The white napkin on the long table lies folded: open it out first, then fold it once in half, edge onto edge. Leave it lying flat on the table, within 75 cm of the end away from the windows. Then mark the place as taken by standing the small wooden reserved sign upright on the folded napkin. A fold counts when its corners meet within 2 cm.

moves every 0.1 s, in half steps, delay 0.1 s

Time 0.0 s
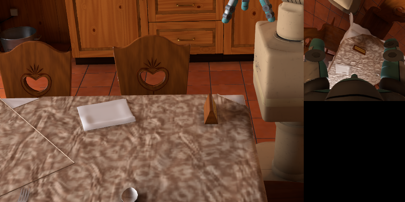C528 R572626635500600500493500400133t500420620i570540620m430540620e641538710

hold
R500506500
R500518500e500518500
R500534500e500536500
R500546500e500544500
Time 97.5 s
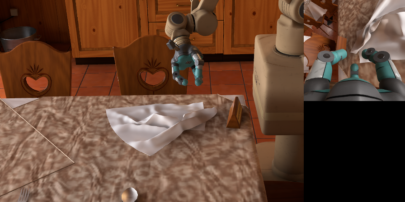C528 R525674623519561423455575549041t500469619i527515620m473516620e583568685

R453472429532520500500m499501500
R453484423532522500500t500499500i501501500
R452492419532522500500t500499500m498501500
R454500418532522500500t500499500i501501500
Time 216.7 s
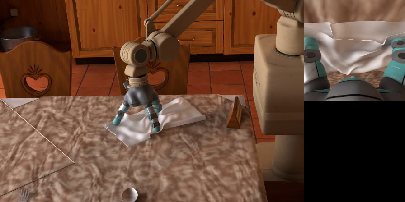C528 R486698598507599486600493497133t500410614i578545612m426543617e564602658

R503512495t500499499i502501500m495503496
R502512493t500495496i505503497m492505494
R503512495t500491493i508504494m490506492
R501512496497500499500t500488489i509505490m490506490
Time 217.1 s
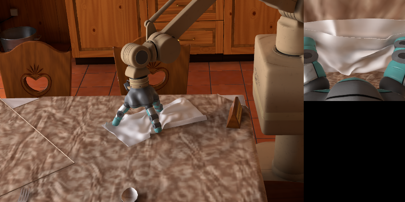C528 R487699597507599487600493497133t500404609i583548608m419547611e564602657

Rt500490489i508505490
R500504500t500493491i506503492
Ri503502496
Ri501501498
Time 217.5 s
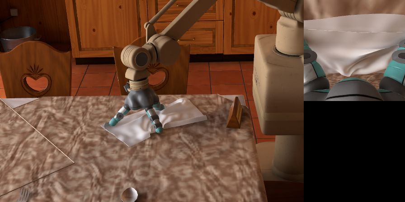C528 R487700597507599486600493497133t500398603i589552602m413550605e564603657

Rt500499498i499499501m502499502
Rt500502502i496498505m505497505
Rt500504504i495497506m506496506
Rt500503503m505497505
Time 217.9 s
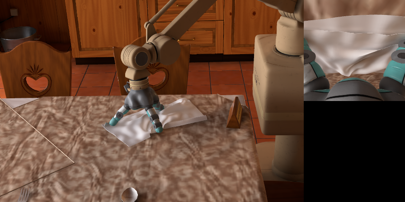C528 R487700597507599486600493497133t500399604i588551604m415549607e564603657

hold
Rt500502502i497498503m501500501
R502490499i498499502
R502472499
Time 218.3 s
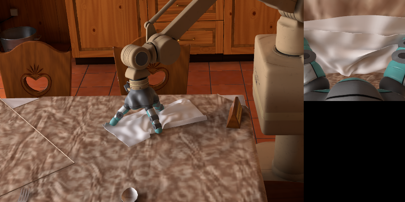C528 R487700597507599486600492497133t500400605i587550605m419547610e564603657

R503454497500498500500t500505504i495497505m504498504
R506442494t500507506i491495508m509495507
R517440482503498501500t500501501i499500501m501499501
R531440466503496501500t500502502i499499501m502499501
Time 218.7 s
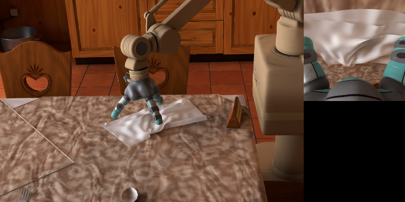C528 R488690596507599487600492498133t500405610i581547611m423545614e566598658

R543448452503496503500t500505504i497498503m503499502
R549462446503496503500t500509506i493496505m505497503
R551476445503496501500t500511507i491495507m507496505
R546486449503496501500t500511507i490494507m508495504
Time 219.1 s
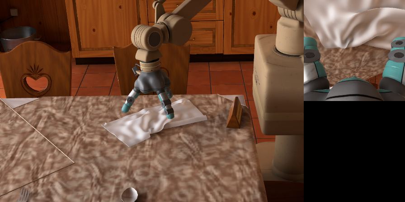C528 R498679584506599490600494501133t500413615i576544615m426542617e574592654

R532494464t500510505i490494505m503498503
R514498485t500504503i496498503m503498502
Rt500504501i497498501m503498501
Rt500503501i495497502m504498502
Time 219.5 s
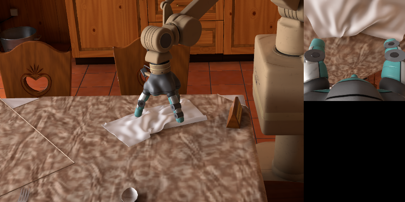C528 R503679579505599490600495502133t500420620i570540619m430540619e577591652

Rt500508503i488493504m509495504
R501510504t500501499i499500499m501500499
R504526507t500503501i496497502m506497502
R504544507500498500500t500497498i505503498m497502498
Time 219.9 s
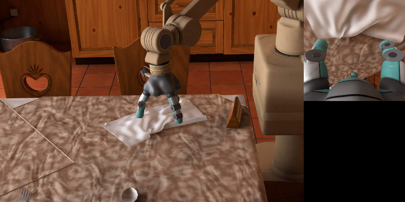C528 R503680580505599490600495502127t500425621i563536621m436537622e576591652

R504556505
R501554502
R500542500i502501499
R501528502
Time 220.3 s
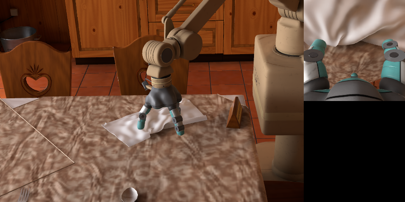C528 R503692581506599490600495503133t500423620i567538620m434538620e574596650

R501520502
R500516500
R500516500t500499500i501500500
R502512499t500496499i504502499m496502499
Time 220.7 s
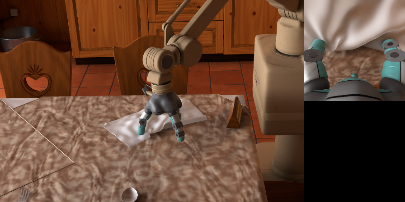C528 R503697581506599490600495503133t500422620i567539620m433538620e573598649

R502504499502498499500i503502499m497502499
R501504497t500497499i503502499m497502499
R501504496500500500500t500498499i502501499
R503504497t500497499i503502499m498501499
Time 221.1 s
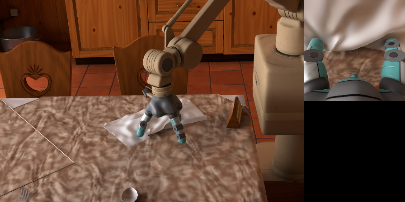C528 R504697580505599492600495504133t500418618i571541619m429541619e573599649

R503504497500500500500t500496498i503502498m498501499
R503506497
R503506495500500500500t500497498i503502498m498501498
R503506495t500497499i503501498m498501499
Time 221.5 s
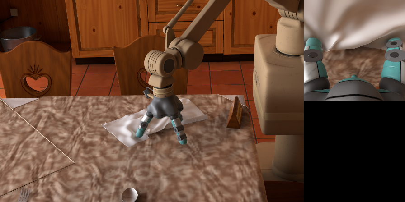C528 R504698580505600492600496504133t500414616i574543617m428542618e573599648

R503508495t500497498i502501498m498501498
R503508497t500497499i502501498m497502498
R503508495500500500500t500498498i502501497
R503510495t500501501i499500500m500500499
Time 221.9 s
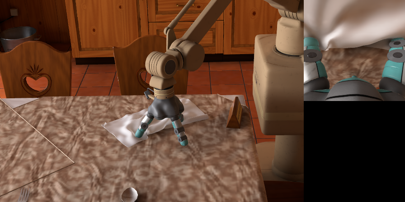C528 R505699579504600493600496504133t500410614i577544614m426543617e573600648

R503510495t500502501i499500501m499501499
R503510495t500499499i501501499m496503496
R503512495t500495496i505503496m492505493
R503512495t500492493i508504493m489506491
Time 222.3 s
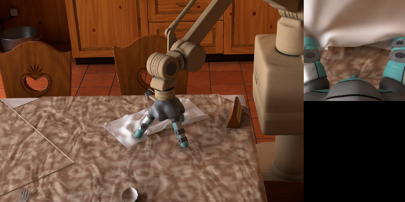C528 R505699578503600494600497503133t500408612i579546612m426543617e574600647

R501512496t500489489i510506489m488507488
R501510497t500489489i509505489m489506489
Rt500492491i507504491
Rt500498498i503502496
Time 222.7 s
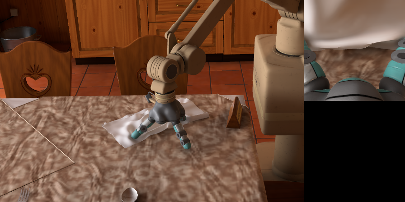C528 R505701578504600493600496504133t500396601i589551603m416549608e573601646

Rt500504504i498499503m499500499
Rt500507507i493496508m504498504
Rt500508507i491495510m507496506
Rt500506506m504497504
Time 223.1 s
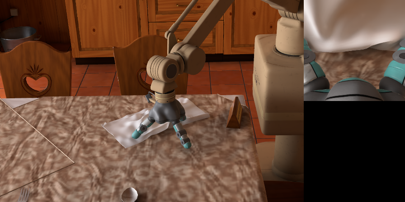C528 R505701578504600493600496504133t500400605i587550604m418548610e573601647

Ri495497505m501500500
Rt500509507i492495507m502499501
R500500500t500508506i493496506m500500499
R500484500t500506505i495497505m498501498
